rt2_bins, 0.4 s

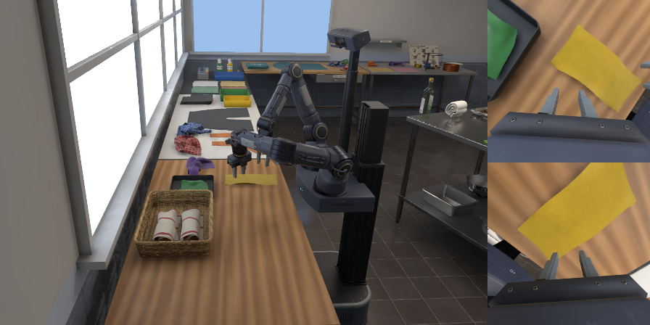R 350 -117 83, 2 -11 -99, 82 -57 8, 40. L 484 17 85, -2 -29 -96, -87 -47 16, 38. Base. Camera 616 1813 905, -8 -92 -39, -100 8 2

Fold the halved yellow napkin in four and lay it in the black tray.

0 142 124 128 148 130 173 162 112 121 128 141 117 86 160 128 128 128
